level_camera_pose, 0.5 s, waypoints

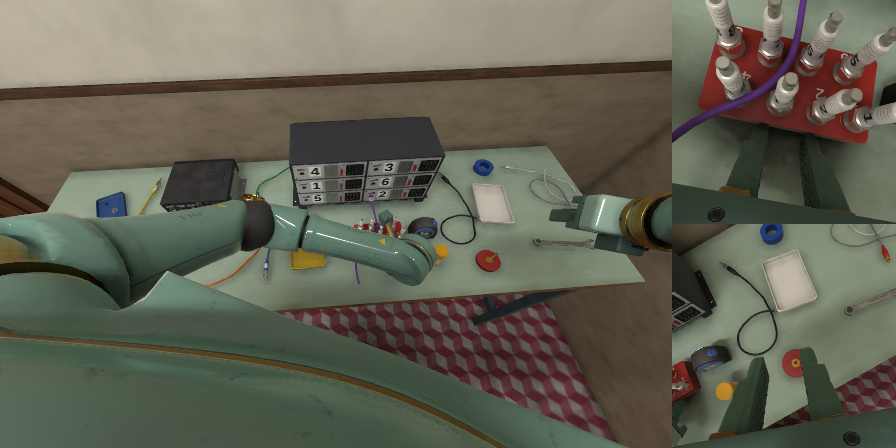R 401 366 233, 12 82 56, 97 1 -23, 28. L 124 605 282, -4 87 49, 100 0 8, 27. Base. Camera 1430, 0 86 52, 100 0 0
R600591308512582556597501477028 L531651320496587549600500508027 B500500500

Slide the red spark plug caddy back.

L530651327496587548600499508027
